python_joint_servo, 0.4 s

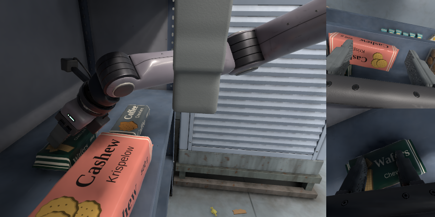R joints 56 24 -62 69 20 -63 -120, 667 -223 58, 69 -15 -71, -22 -98 0, 52. L joints 100 1 -84 82 99 -97 82, 401 -44 254, 0 0 -100, 0 100 0, 94. Torso joints 185. Camera 407 134 301, 11 -90 -42, -99 -12 1
right.servo_j([0.976, 0.414, -1.088, 1.204, 0.341, -1.097, -2.095])
right.gripper.move(0.052)
left.servo_j([1.744, 0.016, -1.470, 1.433, 1.729, -1.697, 1.436])
left.gripper.move(0.094)
torso.move(0.185)

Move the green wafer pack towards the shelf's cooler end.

right.servo_j([0.952, 0.556, -1.055, 1.220, 0.408, -1.037, -2.151])
left.servo_j([1.744, 0.015, -1.470, 1.430, 1.730, -1.697, 1.435])
